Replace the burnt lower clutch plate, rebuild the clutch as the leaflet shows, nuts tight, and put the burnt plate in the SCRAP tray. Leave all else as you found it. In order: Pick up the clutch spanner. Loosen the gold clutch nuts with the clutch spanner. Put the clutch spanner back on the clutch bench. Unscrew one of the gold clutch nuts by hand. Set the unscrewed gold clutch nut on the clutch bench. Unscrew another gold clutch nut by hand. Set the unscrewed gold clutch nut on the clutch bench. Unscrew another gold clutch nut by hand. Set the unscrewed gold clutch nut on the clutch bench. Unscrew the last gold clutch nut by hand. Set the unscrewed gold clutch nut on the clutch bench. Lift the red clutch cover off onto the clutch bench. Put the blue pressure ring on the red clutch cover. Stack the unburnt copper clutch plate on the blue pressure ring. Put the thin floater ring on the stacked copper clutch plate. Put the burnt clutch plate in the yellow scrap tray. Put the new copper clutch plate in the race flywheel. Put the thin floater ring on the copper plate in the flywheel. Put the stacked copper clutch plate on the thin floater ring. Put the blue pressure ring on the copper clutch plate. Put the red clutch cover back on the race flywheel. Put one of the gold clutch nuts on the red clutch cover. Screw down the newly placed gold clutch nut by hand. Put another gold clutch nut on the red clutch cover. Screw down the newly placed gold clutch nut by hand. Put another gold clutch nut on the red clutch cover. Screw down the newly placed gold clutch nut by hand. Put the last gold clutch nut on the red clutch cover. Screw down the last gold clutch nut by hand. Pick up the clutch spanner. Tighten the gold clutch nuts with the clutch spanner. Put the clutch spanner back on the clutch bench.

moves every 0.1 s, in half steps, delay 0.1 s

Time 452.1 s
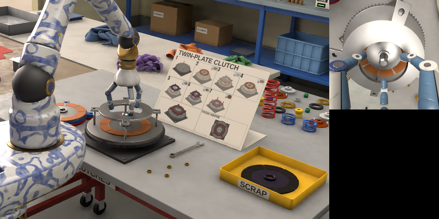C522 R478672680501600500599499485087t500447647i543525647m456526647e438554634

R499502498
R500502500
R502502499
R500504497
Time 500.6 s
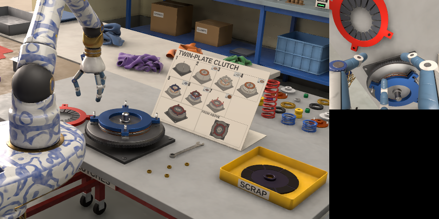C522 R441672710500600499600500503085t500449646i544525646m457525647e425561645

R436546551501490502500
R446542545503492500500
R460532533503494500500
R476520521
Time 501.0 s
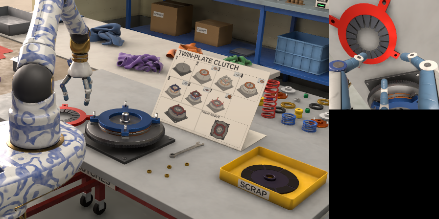C522 R429681721501600499599500510085t500449646i544525646m457525647e419571654

R489508509501498502500
R497502503
hold
hold
R510514502
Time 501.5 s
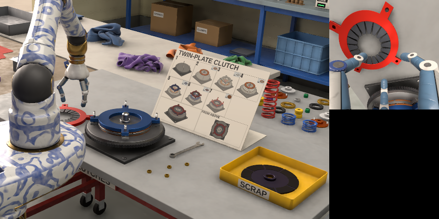C522 R426683723500600500599500511085t500449646i544525646m457525647e418575656

R519532507
R519546507
R515552505
R508552501
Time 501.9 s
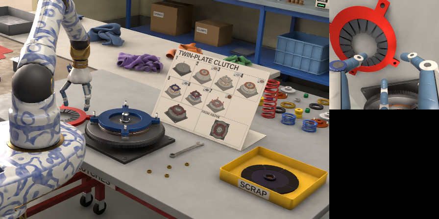C522 R429689724500600500599500511085t500449646i544525646m457525647e420579659

R503548500
R500538500
R500526500
R499512498
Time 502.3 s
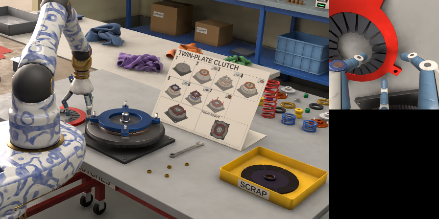C522 R430699724500600500599500511085t500449646i544525646m456525647e420585662

hold
Rm499500500
R500502500
Rt500503500i497498501m502498500
Rt500505500i495497500m504497500
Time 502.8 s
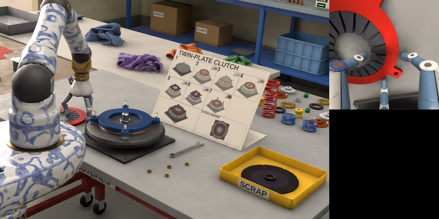C522 R430700724500600500599500511085t500449646i544525646m456526647e420586662

R503502500t500505500
Rt500505500m504497500
R504502499t500505500i496498500m504498500
R504502499t500505500i496498500m505498500
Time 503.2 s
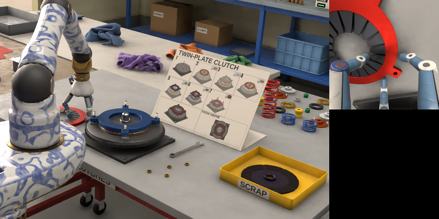C522 R431700724500600500599500512076t500455647i540523646m460523646e421586662

R504502499t500499500i496498500m505498500
R506502500t500499500i496498501m504498500
R506502500i496498501m504498500
Ri496498500m504498500
Ri495498500m504498500
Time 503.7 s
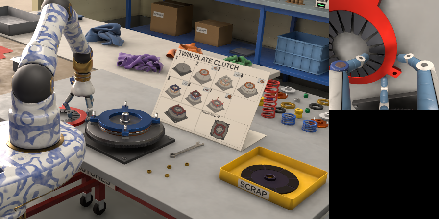C522 R431700725500600500599500512071t500453647i537520646m464521646e421586662

Rt500501500m504498500
Ri496498500m504498500
Rt500501500i496498500m504498500
Ri496498500m504498500
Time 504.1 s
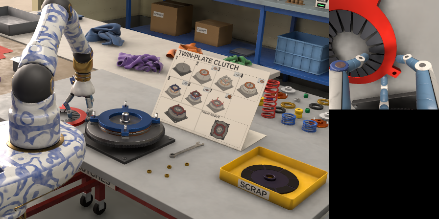C522 R432700725500600500599500512066t500452647i534519646m468518646e421586662

Ri496498500m499500500
Rt500501500i496498500m499500500
Ri496498500
hold
Ri496498500
Rt500512498i487493496m514492496
Rt500524494i474485488m528484488
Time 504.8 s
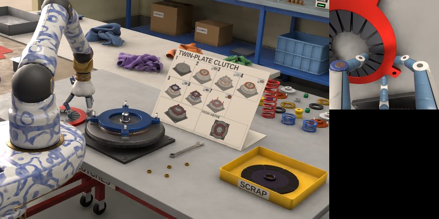C522 R432700725500600500599500512063t500452647i529517646m468518646e421586662

Rt500534490i465480479m537479479
Rt500533490i469480480m527479483
R502502499i471479481m524479484
Rt500533490i473477482
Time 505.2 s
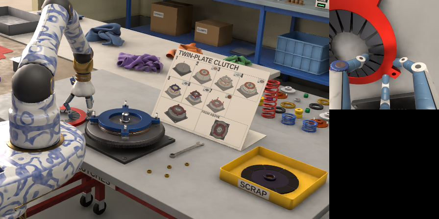C522 R432700725500600500599500512052t500454646i523517645m478517644e421586663

Rt500532490m523478484
R500504500
hold
Ri474476482m522478485
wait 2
R499500498500500494500i475476482m521477485
R499500498501502489500
R496496498503502482500
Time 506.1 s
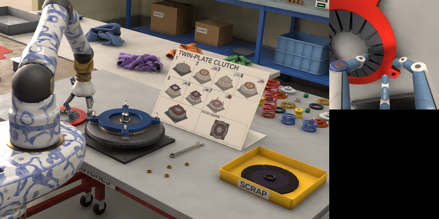C522 R432700725500600500599500512052t500453646i523516645m478516644e421586663

R496494498503500473500i476476483m521477486
R495492497503500470500
R496492498503500473500
R502494499501500492500i478476483m521479486
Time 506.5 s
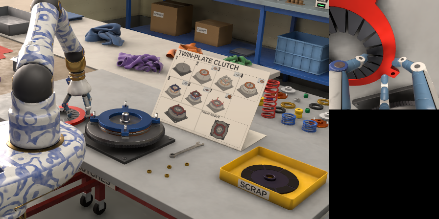C522 R431699724515599502598485511051t500453646i522514644m477515645e411585661

R504492499498500507500
R506480500499500511500
R501466502499498508500
R498462501500500506500i479477485m520479487
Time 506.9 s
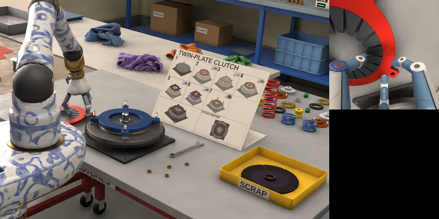C522 R432697724515599502598485511051t500453646i522514644m477514644e411584661

R500462500500500506500
hold
R500486500i480476485m519479487
hold
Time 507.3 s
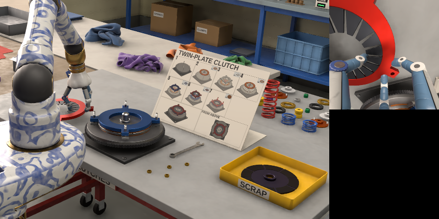C522 R432691724513599502598486511051t500453646i522513644m476514644e412580659

R499496498498500504500
R500496497
R502496499500500506500i481476486m518479488
R500494500
